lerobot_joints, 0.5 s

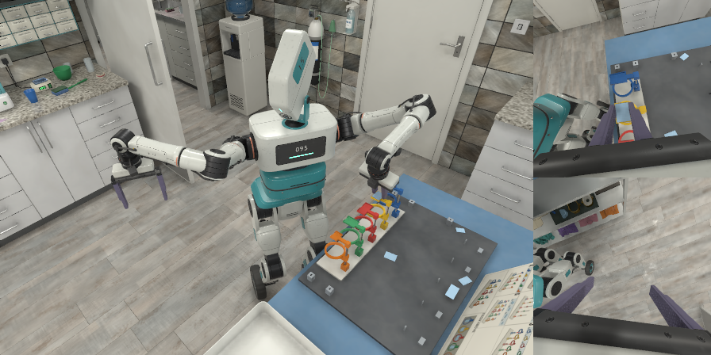R joints 117 16 67 98 62 100 59, 171 -604 234, 0 0 -100, 0 -100 0, 128. L joints 131 35 -118 107 -55 105 -1, 347 242 180, -27 34 -90, 87 49 -8, 30. Torso joints 327. Base. Camera 1174 -387 1079, -75 18 -64, 27 96 -5
{"right_j1.pos": 117.3, "right_j2.pos": 15.7, "right_j3.pos": 67.2, "right_j4.pos": 97.6, "right_j5.pos": 61.7, "right_j6.pos": 99.8, "right_j7.pos": 58.9, "right_grip.pos": 100, "left_j1.pos": 130.8, "left_j2.pos": 35.1, "left_j3.pos": -118.3, "left_j4.pos": 106.7, "left_j5.pos": -55.1, "left_j6.pos": 105.1, "left_j7.pos": -0.7, "left_grip.pos": 23, "t1.pos": 326.9, "forward.pos": 0.0, "left.pos": 0.0, "turn_left.pos": 0.0}

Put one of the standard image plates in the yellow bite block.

{"right_j1.pos": 117.3, "right_j2.pos": 15.7, "right_j3.pos": 67.2, "right_j4.pos": 97.5, "right_j5.pos": 61.6, "right_j6.pos": 99.8, "right_j7.pos": 58.9, "right_grip.pos": 100, "left_j1.pos": 132.7, "left_j2.pos": 34.5, "left_j3.pos": -118.2, "left_j4.pos": 110.9, "left_j5.pos": -57.8, "left_j6.pos": 103.3, "left_j7.pos": 4.3, "left_grip.pos": 16, "t1.pos": 326.9, "forward.pos": 0.0, "left.pos": 0.0, "turn_left.pos": 0.0}
